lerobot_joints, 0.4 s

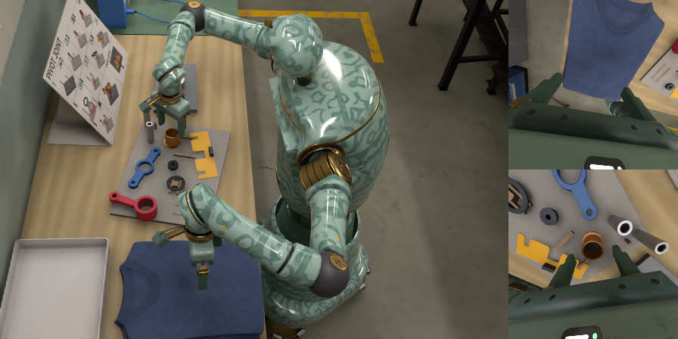R joints 105 38 -86 115 -126 114 -6, 472 -137 879, 1 0 -100, 71 -70 0, 68. L joints 151 76 -112 108 160 -139 86, 438 415 1024, 0 0 -100, 0 -100 0, 110. Torso joints 193. Base. Camera 500 1082 2164, -15 -62 -77, -99 15 7
{"right_j1.pos": 105.4, "right_j2.pos": 38.0, "right_j3.pos": -86.4, "right_j4.pos": 115.4, "right_j5.pos": -126.5, "right_j6.pos": 114.1, "right_j7.pos": -5.7, "right_grip.pos": 61, "left_j1.pos": 150.9, "left_j2.pos": 76.0, "left_j3.pos": -111.6, "left_j4.pos": 107.9, "left_j5.pos": 160.3, "left_j6.pos": -138.7, "left_j7.pos": 85.7, "left_grip.pos": 100, "t1.pos": 192.6, "forward.pos": 0.0, "left.pos": 0.0, "turn_left.pos": 0.0}

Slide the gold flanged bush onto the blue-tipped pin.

{"right_j1.pos": 104.8, "right_j2.pos": 38.1, "right_j3.pos": -86.6, "right_j4.pos": 115.4, "right_j5.pos": -126.7, "right_j6.pos": 113.5, "right_j7.pos": -5.5, "right_grip.pos": 61, "left_j1.pos": 150.9, "left_j2.pos": 76.0, "left_j3.pos": -111.6, "left_j4.pos": 107.9, "left_j5.pos": 160.3, "left_j6.pos": -138.6, "left_j7.pos": 85.7, "left_grip.pos": 100, "t1.pos": 192.6, "forward.pos": 0.0, "left.pos": -0.1, "turn_left.pos": 0.0}
